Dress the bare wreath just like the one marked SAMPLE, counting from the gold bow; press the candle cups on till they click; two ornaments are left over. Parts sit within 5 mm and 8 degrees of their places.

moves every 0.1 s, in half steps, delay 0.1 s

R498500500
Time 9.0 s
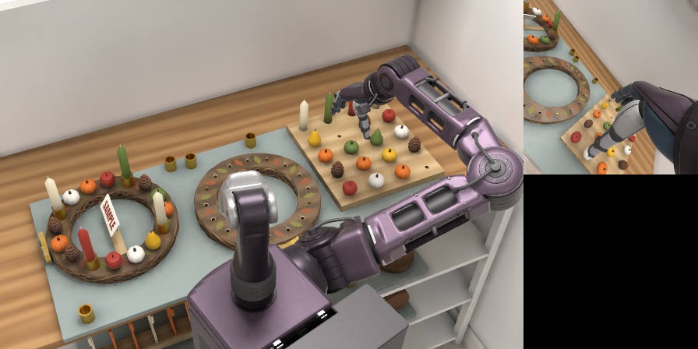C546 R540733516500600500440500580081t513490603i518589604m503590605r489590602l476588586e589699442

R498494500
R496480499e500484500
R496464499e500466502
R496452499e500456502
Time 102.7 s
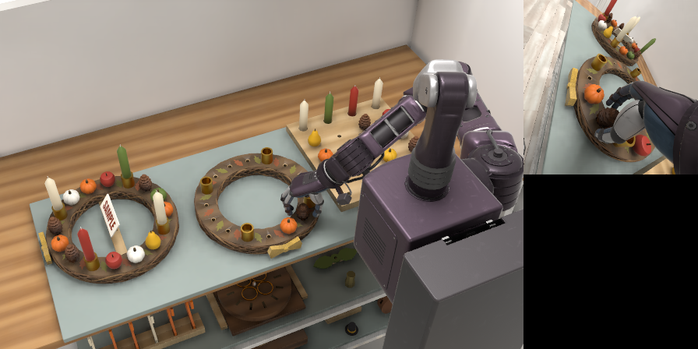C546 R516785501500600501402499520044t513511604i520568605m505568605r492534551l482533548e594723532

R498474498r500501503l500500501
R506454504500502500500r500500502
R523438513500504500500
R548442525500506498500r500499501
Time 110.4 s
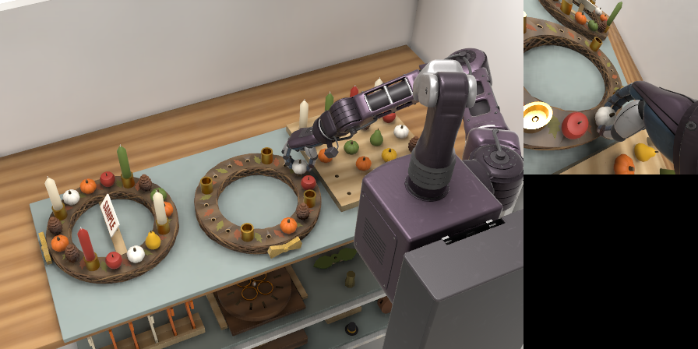C546 R516783535500600501407500537029t512518604i520560606m505560605r491536547l482535543e600715532

R500518498
R498514498
R498508498
Rt502520495m500491497
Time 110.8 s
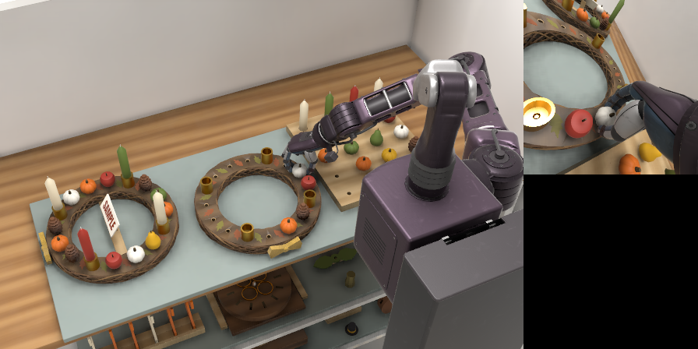C546 R516786535500600500407500537029t512518604i520560606m505560605r491536547l482535543e600717532

hold
hold
Rt501510498i499495499m500495499
Rt500499500i500499500m500499500
Rt500498500i500502500m500502500
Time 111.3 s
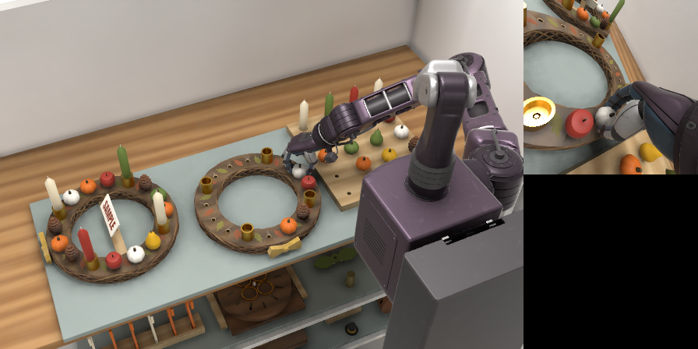C546 R516787535500600501407500537030t512518604i520560606m505560605r491536547l482535543e600718532

Rt500496500i500504500m500504500
Rt500495500i500507500m500507500r500500501l500500501
Rr501497503l501498503
Rt500498500i500503500m500503500r500498505l501498505
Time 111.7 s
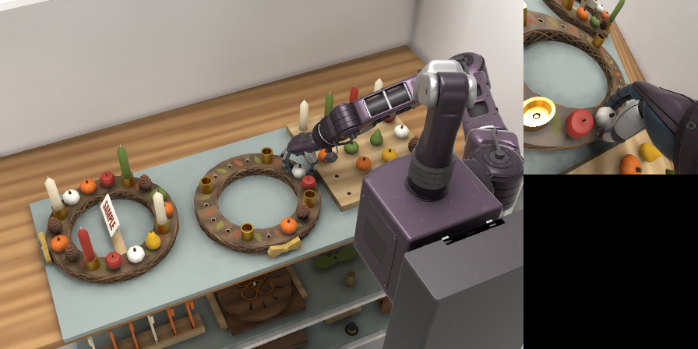C546 R516787535500600501407500537040t512512604i520565606m505565606r491536547l481535543e600717532

Rr500499503l500499503
Rt501501500r500500502l500500501
Rr500501503l500500501
R500488498
R502468500500502500500r500501503l500500502
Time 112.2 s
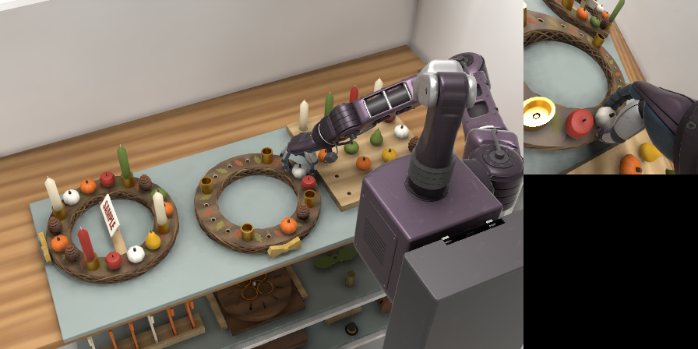C546 R516787535500600500407500537043t513512604i520567606m505567606r492534553l482534547e600717532

R519458515500506500500r500500502
R546462539500512500500
R567480558500518500500l500500501
R576504566500520500500
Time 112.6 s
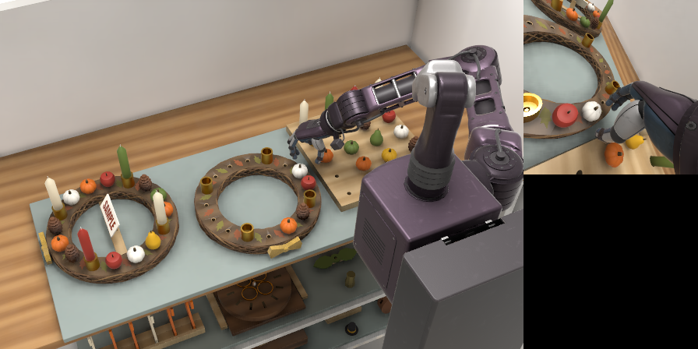C546 R522779540500600501409499542042t513512604i520567606m505567606r492534555l482534549e605713532

R561528553500518500500
R536544530500512498500l501499501
R513544511500508498500
R500532502
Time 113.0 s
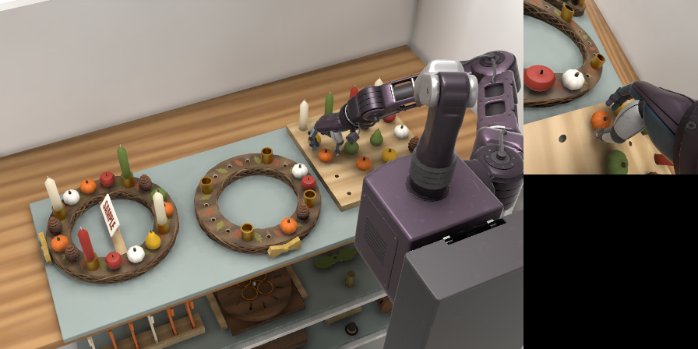C546 R533785550500600500414500552042t513512604i520567606m505567606r492534555l482533550e614715530

R498518498
hold
hold
hold
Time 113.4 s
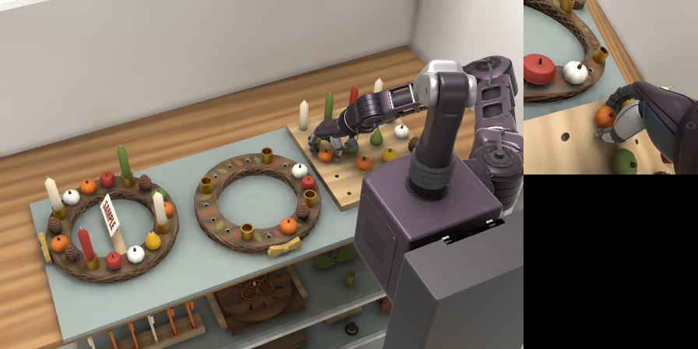C546 R533789550500600500415500553042t513512604i520567606m505567606r492534555l482533550e614718530

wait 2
Rt500505500i500495500m500495500
hold
Rt500505500i500494500m500494500
Rt500504500i500494500m500495500
Rt499500500i500498500m500499500
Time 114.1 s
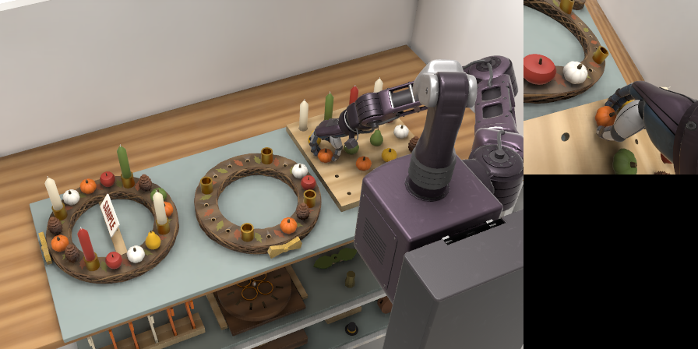C546 R533789550500600500415500553033t513516605i520562606m505562606r492534555l482533550e614718530

Rt500510498i499494498m500496498r500500499l500500499
Rt502521494i499490497m500492496r500500497l500500498
Rt503528491i498487496m500488495
Rt503526492m500489496l501500498
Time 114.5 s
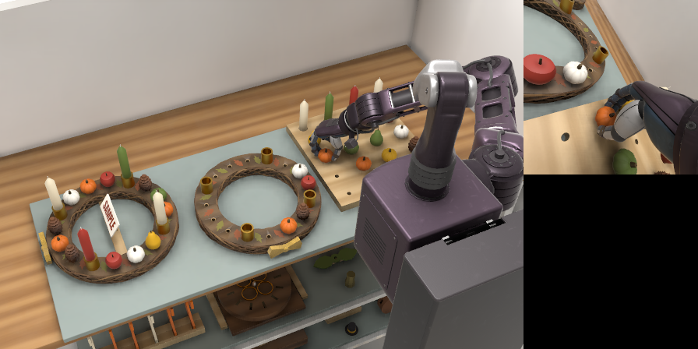C546 R533789550500600500415500553030t512518604i520560605m505560605r492534554l482533549e614718530

Rt503526492i498486496m500487496r500500498l501501498
Rr500500498
Rr500500498l500500498
Rm500488496r500500498l500500498
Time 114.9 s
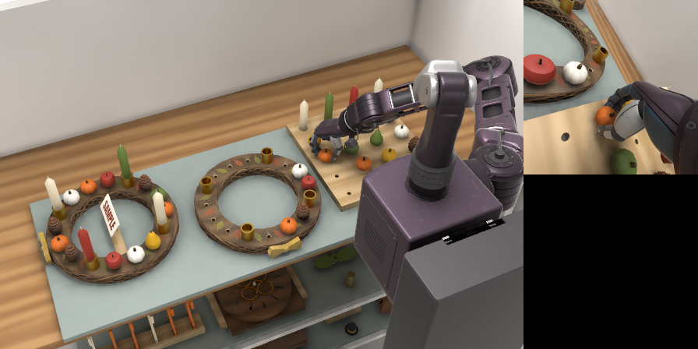C546 R533789550500600500415500553029t512518604i520560605m505559605r492534551l483534546e614718530

Rt503524492i498487497m500489496r500500498
R500494498t503523493i498488497m500489497r500500498l500500498
R500484496m500490497r500501498l500501498
R500470496
R498460498t502522494
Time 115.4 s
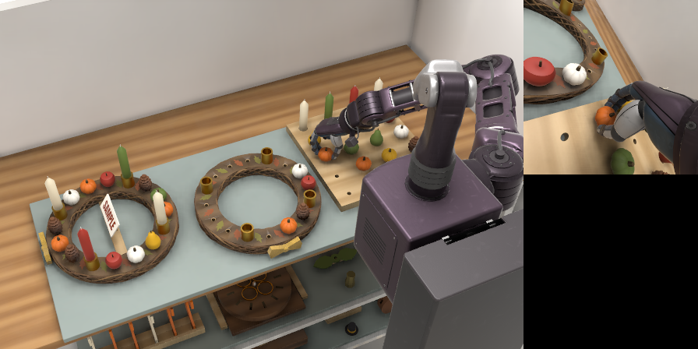C546 R533787550500600500415500553029t513518604i520560605m505560605r492535548l482534543e614717530

R494446494e504464502
R483430487t502521495i499489498r499501499l500501500e498454500
R462430470e478456505
R437446452t502520495m499491497
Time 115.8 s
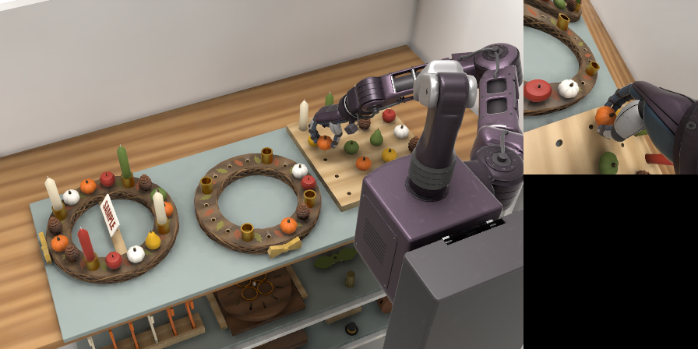C546 R531775549500600500415500553029t513518604i520560605m505560605r492535547l482535543e614710530

R416466441t502519495
R410488435t502517496i498491498m500492498
R410496433t502516496m500493498
R410500433
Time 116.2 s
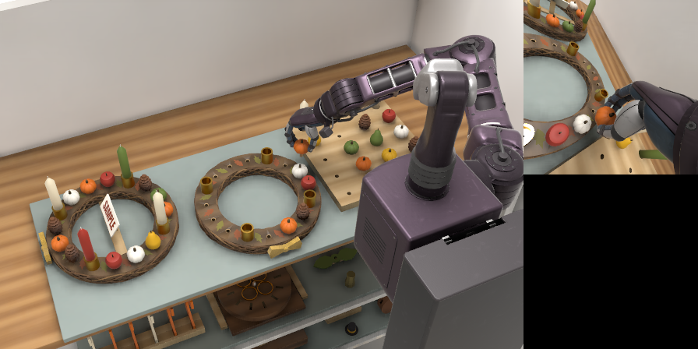C546 R514769536500600500415500553030t513518605i520560606m505560605r491536547l482535543e601707532

R410500433i499491498
R408498433
R408500431t501517495i499490497m500492497
R408500431
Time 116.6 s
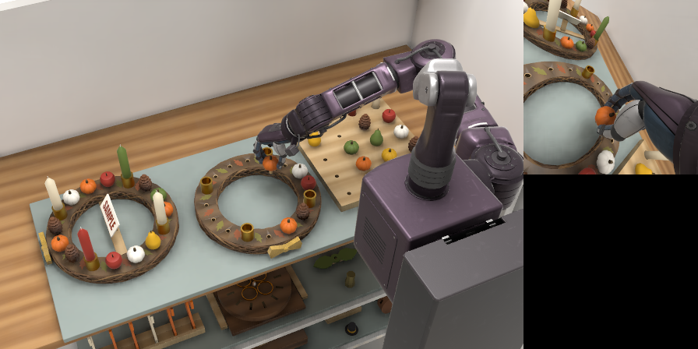C546 R496769523500600500415500553030t513518604i520560606m504560605r491536547l482535543e582709531

R410498431t502518495
R408498431t502523493i499488497m500490497
R412504433t503526492i498487497m500489496
R416514437e419550455
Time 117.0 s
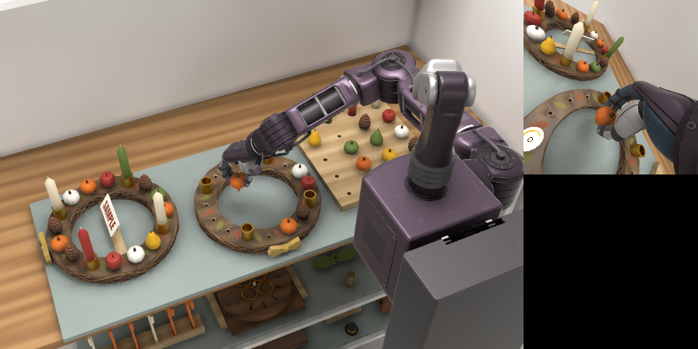C546 R478770509500600500415500553029t513518604i520560605m504559605r491536547l482535543e561711525

R433526450i498486497m500488496e442574459
R458536468t502525492m500489496e468576470
R481536487e489554483
R496528496t502522494i499488497m500490497e500536492
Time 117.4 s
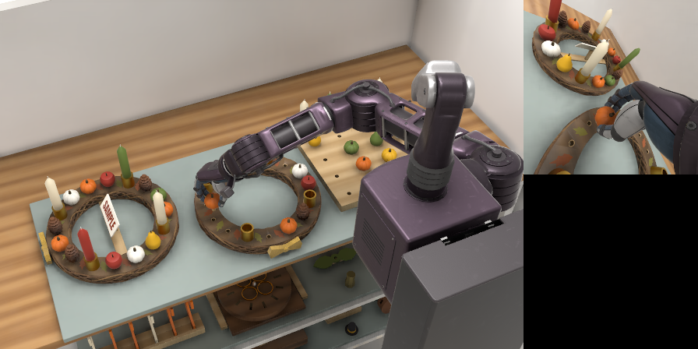C546 R466774500501600500415501553029t513518604i520560606m504559605r491536547l482535543e548722516

R500518498t502520494i499489497m501491497e502514498
Rt502519495i498490497m501492497e502504500
Rt501517496i498491498m500493498
hold
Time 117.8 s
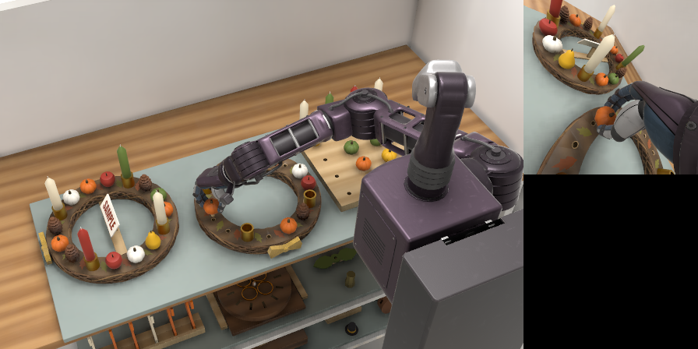C546 R466778500500600500415500553029t513518604i520560605m505560605r491536547l482535543e548727515

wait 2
Rt502519495i499489497m500492497
R502500498m500491497
Rt502520494
Rt502521494
Rt502522494i498489497
Rm500490497
Ri498488497
hold
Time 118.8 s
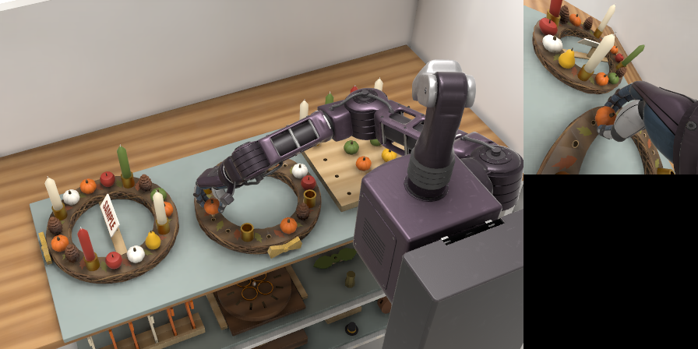C546 R466779500500600500415500553029t513518604i520560605m504560605r491536547l482535543e548727515

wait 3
R500506498
R500512496
R500514496
R500512498
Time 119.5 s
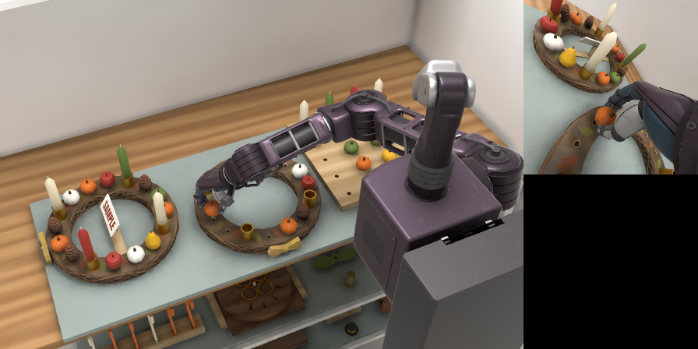C546 R466780500500600500415500553029t513518604i520560605m504559605r491536547l482535543e548727515

R498508500
R498506502e504516498
R500506500e506522498
R502506498e504524496
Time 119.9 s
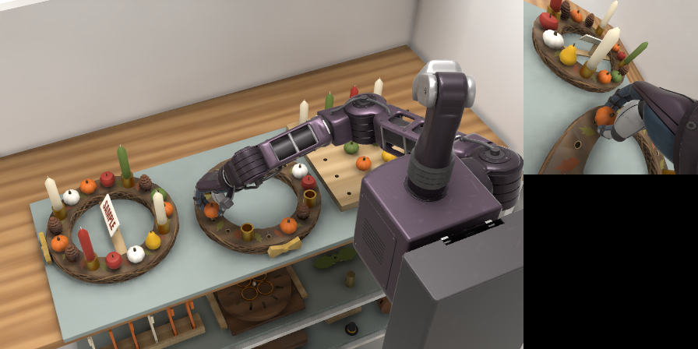C546 R466782500500600500415500553029t513518604i520560605m504559605r491536547l482535543e548729514

Re502512498
R500502498t503521494i499489497m501491497
hold
hold
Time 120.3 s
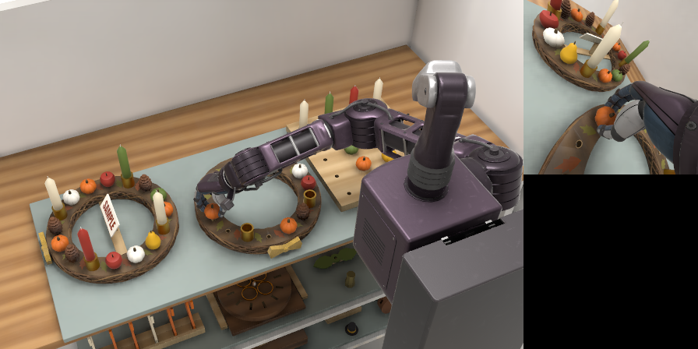C546 R466783500500600500415500553029t513518604i520560605m505560605r491536547l482535543e549732514

hold
R500508498
R500516498
R500518498
R500514498
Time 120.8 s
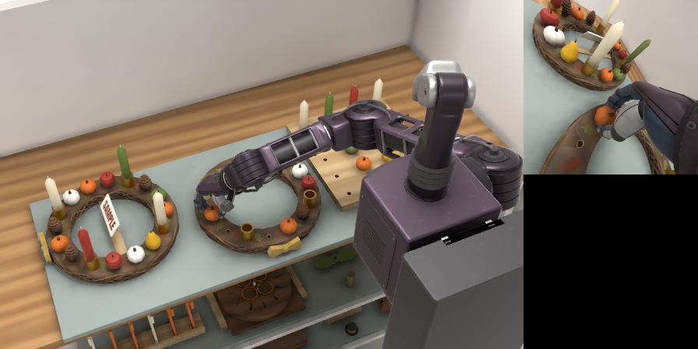C546 R466784500500600500415500553029t513518604i521560605m506560605r491536547l482535543e549733514

R500508498
hold
hold
Rt501516496i498492498m499493498
Rt500505499i499497499m500498499
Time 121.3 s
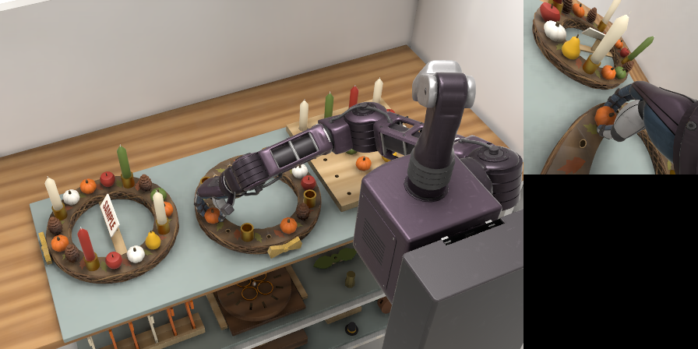C546 R466786500500600500415500553029t513518604i521560605m506560605r491536547l482535543e549734513

Rt500499500i500501500m500501500
Rt500497500i501503500m501503500
Rt500495500i500505500m500505500
Rt500495500i500506500m500506500r500500501l500498502
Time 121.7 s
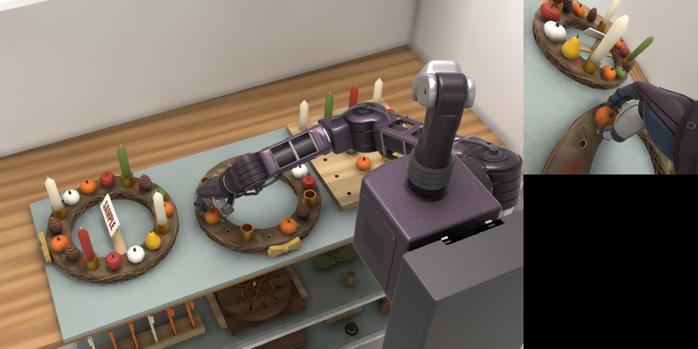C546 R466786500500600500415500553033t513516604i521562605m505561605r491536547l482535543e549734513

Rt500497500i499504500r500498505l500499502
Rm500502500r500499504l501498504
R500496498l500499503
R502480500r500500502
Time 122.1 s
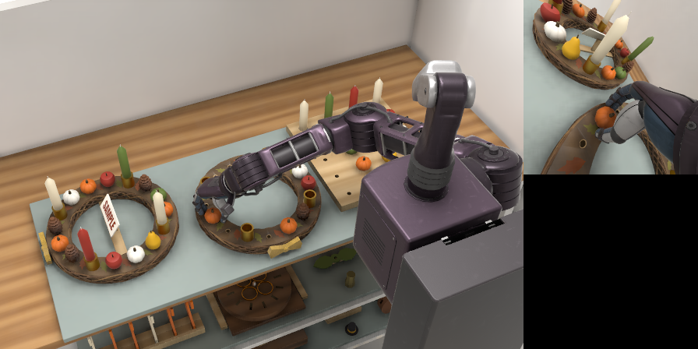C546 R466786500500600500415500553043t513512604i520567605m505567605r491534551l482534545e549734513

R508464504l500500501
R535460520500502500500r500500502l501500501
R562464540500504500500l501500501e557464547
R583478555500506500500r500500502l501500501e577462554
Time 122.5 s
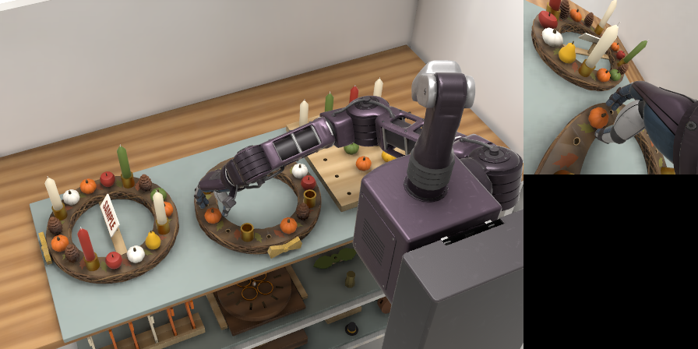C546 R468781502500600500415500553043t513512604i520567605m505567605r491534553l482533548e551731516

R594492561500508500500l500500501
R596500561500508500500l500500502
R594500559500508500500r500500501
R596500561500508498500
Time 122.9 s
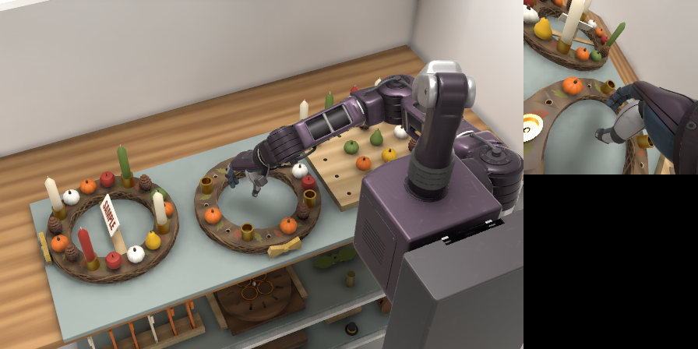C546 R486778514499600500418499557043t513512604i520567605m505567605r491534555l482533549e568726526

R594500559500510498500
R594500561500510498500
R594500559500510498500
R594500561500508498500
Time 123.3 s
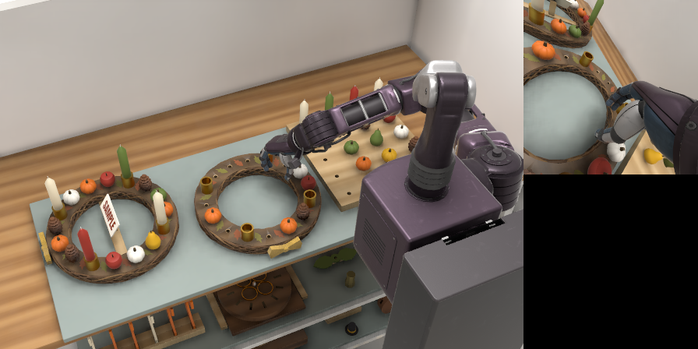C546 R505778527499600500422499562043t513512604i520567605m505567605r491534555l482533550e588724531

R594500559500508500500
R592498559500508500500e595500485
R590498559500510500500e589498481
R592500561500510498500
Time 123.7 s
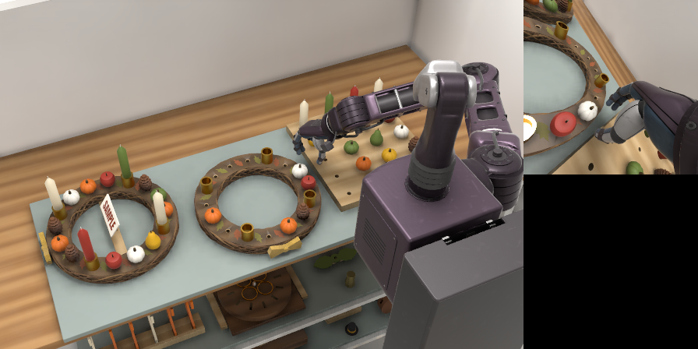C546 R524778540499600500425499567043t513512604i520567605m505567605r491534555l482533550e609723530

R592502559500508498500
R585514553500506500500
R575528548500506500500
R550540531
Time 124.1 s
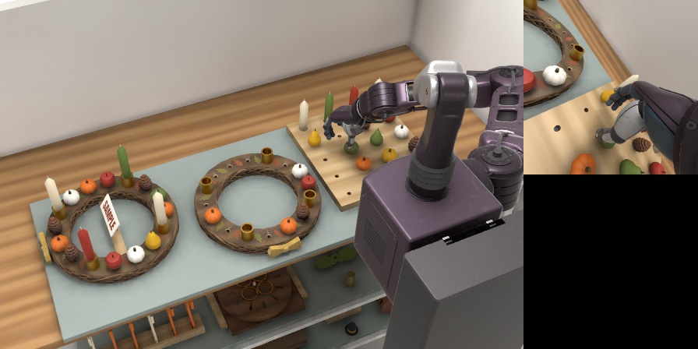C546 R543779553499600500430500571043t513512604i520567605m505567605r491534555l482533550e625721526

R521542515502504500500
R504536504502502500500
R498524498
R498512496
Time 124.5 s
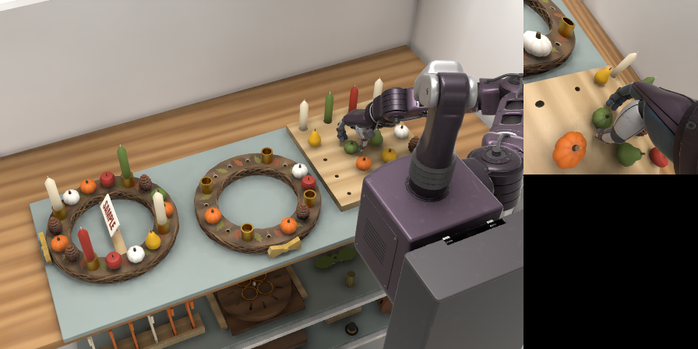C546 R549787557500600500431499573043t513512604i520567605m505567605r491534555l482533550e628724523

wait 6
R498498498
hold
hold
R498498498
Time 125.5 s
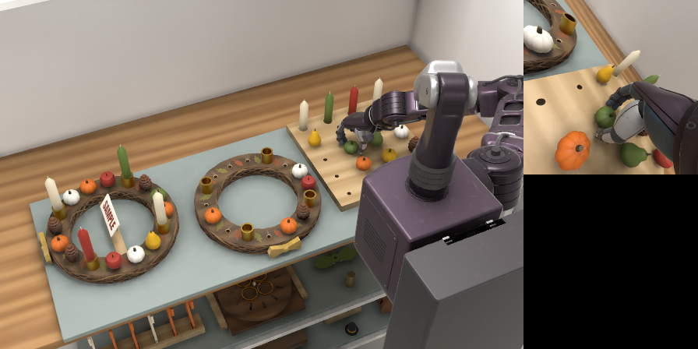C546 R549789557500600501431499573043t513512604i520567605m505567605r491534555l482533550e628725523

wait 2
Rt500505500i500495500m500495500
R500500496
Rt500505500i500495500m500495500
Rt500504500i500495500m500495500
R498500498t500504500i500495500
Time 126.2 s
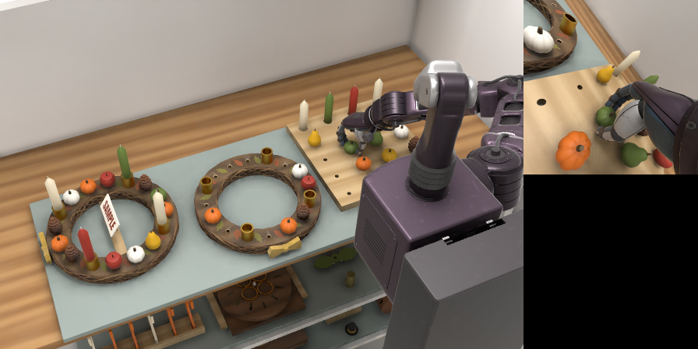C546 R549789557500600501431499573034t513516604i520562605m505562605r491534555l482533550e628725523

Rt500505499i500498499m500498499
Rt501516497i499494499m500494498r500500498l501500498
R500498498t502526492i499490497m499490496
R500488498t502526492i499488497m499488496r500500498
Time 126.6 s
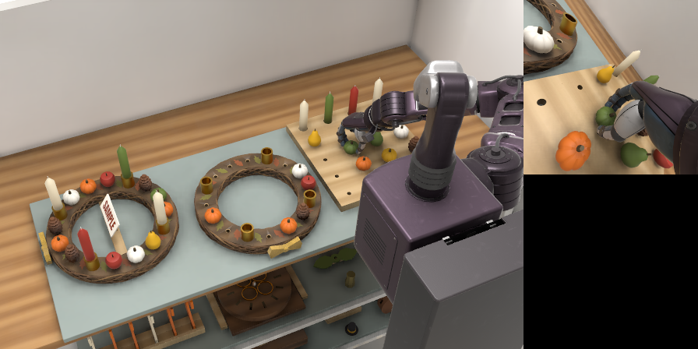C546 R549789557500600501431499573031t513518604i520561605m505561605r491534554l482533549e628725523

R498478498t502526491i498486496m500486495r500500498l501500498
R498464498t502525492m500486495r500500498
R496454496r500500498l500500498
R482442495r500500498l500500498
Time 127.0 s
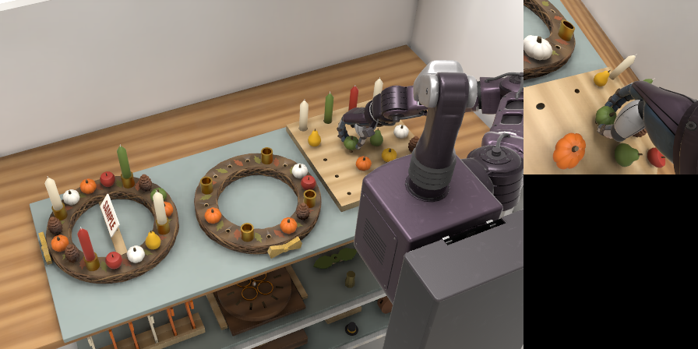C546 R549784557499600501431499573029t513519604i520560605m505560605r491534552l483533547e629723523

R461436490
R429450486t502523493i499487497m500488496r500500498l500500498e445474527
R403472482i499488497r500501498e422488533
R389488480t502522493l500501498e400498534
